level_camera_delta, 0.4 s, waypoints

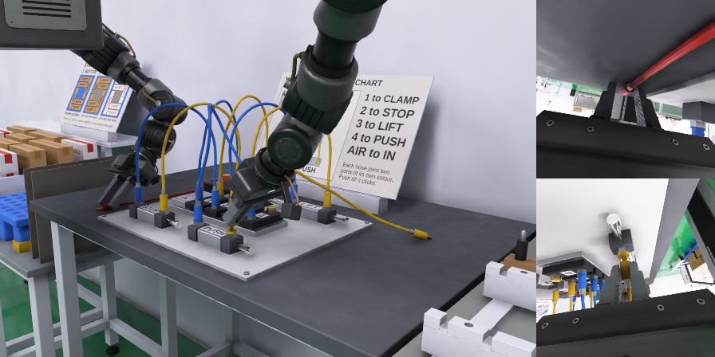R -58 276 867, -49 74 46, -68 1 -74, 15. L -373 335 1150, -45 67 -60, 80 0 -60, 30. Camera 345, 0 23 97, 100 -1 0

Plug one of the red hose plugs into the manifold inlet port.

R500504500500500500485 L499503498500500500500
